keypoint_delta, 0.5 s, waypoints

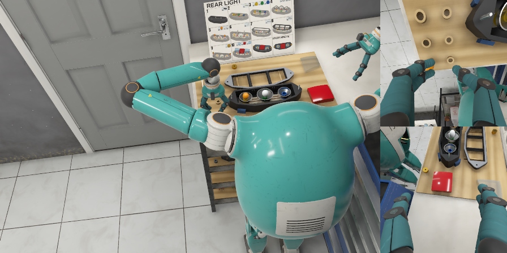R 516 1059 1070, -64 75 -16, -24 0 97, 126, tips 0 -75 145, 12 74 147, -12 74 147. L -35 1124 946, 0 100 -1, 100 -1 -10, 34, tips 0 26 145, 12 -25 147, -12 -25 146. Base. Camera 2099, -10 79 61, 99 12 0

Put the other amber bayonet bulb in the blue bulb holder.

R500500500500501500500501500t500500501i500500500m500500500 L464514484503500516496499483t500500500i500500500m500499500 B500500500
